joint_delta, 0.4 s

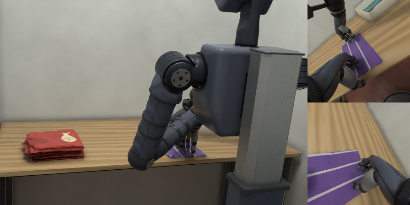R joints 70 22 -92 77 69 -49 18, 573 -20 33, -16 -8 -98, 71 68 -17, 46, tips 15 18 124, 21 76 125, 4 81 127, -12 77 122, -28 79 109. L joints 13 14 -57 121 -10 -95 58, 377 1 30, -4 -6 -100, -100 1 4, 44, tips 15 -17 124, 21 -76 125, 4 -76 125, -12 -77 121, -28 -78 109. Torso joints 709. Base. Camera -979 650 610, 92 -32 -24, -31 -95 7

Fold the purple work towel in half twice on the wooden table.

R488594505656397488661498t500500500i500500500m500496499r500500500l500500500 L495573534556571547453501t500500500i500500500m500500500r500500500l500500500 B500500500
